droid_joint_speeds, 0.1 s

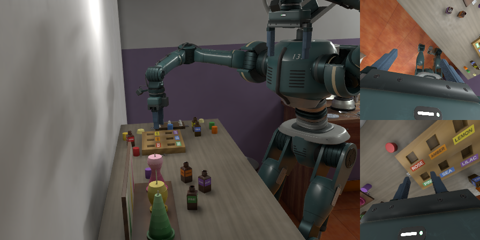R joints 104 60 -112 92 98 -80 -98, 481 -352 117, -1 1 -100, -78 -62 0, 53. L joints 144 42 -108 90 -50 109 -131, 395 222 434, 0 0 -100, 0 -100 0, 110. Torso joints 365. Base. Camera 1283 916 554, -56 -78 -27, -80 59 -4

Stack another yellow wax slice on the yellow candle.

[-0.11, 0.44, 0.02, -0.16, -0.10, 0.02, -0.41, 0.52, 0.00, 0.01, 0.00, 0.01, 0.00, -0.01, 0.00, 0.00, 0.003, 0.000, 0.000, 0.00]
